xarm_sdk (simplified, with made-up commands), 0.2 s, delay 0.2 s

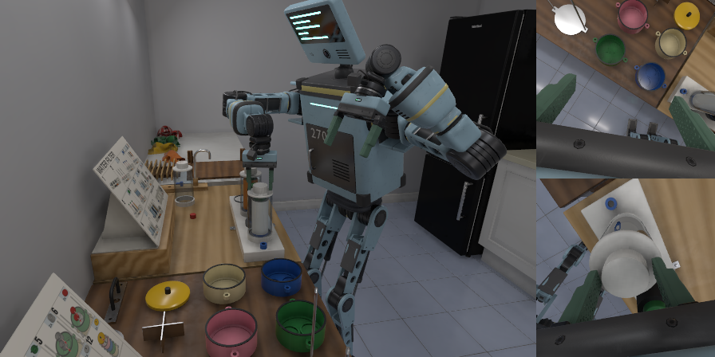R 416 33 238, -2 0 -100, 82 -58 -1, 60. L 395 392 456, 44 -1 -90, 0 -100 1, 110. Base. Camera 984 965 654, -51 -79 -33, -84 54 1
right.set_servo_cartesian([415.7, 33.0, 238.3, -179.1, 0.4, 54.7])
right.set_gripper_position(465)
left.set_servo_cartesian([395.4, 391.7, 455.8, 179.4, -26.2, 0.1])
left.set_gripper_position(850)
base.move(0.0, 0.0, 0.0)

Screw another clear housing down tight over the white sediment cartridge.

right.set_servo_cartesian([415.6, 33.0, 238.3, -179.1, 0.4, 27.1])
right.set_gripper_position(326)
left.set_servo_cartesian([395.5, 391.8, 455.7, 179.4, -26.2, 0.1])
base.move(-0.1, 0.0, 0.0)
